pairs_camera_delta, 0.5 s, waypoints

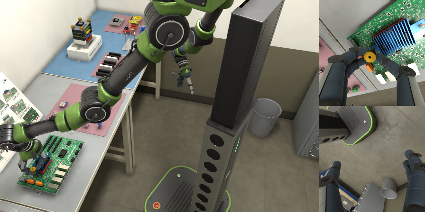R 165 -108 1838, 9 89 45, -43 -37 82, 126, tips 0 -75 146, 12 74 147, -12 74 147. L -526 264 1235, -16 78 61, 77 -29 57, 13, tips 0 14 143, 12 -16 146, -12 -14 146. Base. Camera 2000, 2 -72 -70

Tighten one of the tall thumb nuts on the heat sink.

R: position x=+0 y=+0 z=+0 index index_x=+0 index_y=+0 index_z=+0 middle middle_x=+0 middle_y=+0 middle_z=+0 | L: position x=+0 y=+3 z=-4 rotation rx=-2.3 ry=+50.4 rz=+49.1 grip=-13 thumb thumb_x=+0 thumb_y=-22 thumb_z=-11 index index_x=+0 index_y=+19 index_z=-8 middle middle_x=+0 middle_y=+18 middle_z=-8 | base forward=+0 left=+0 turn_left=+0.0
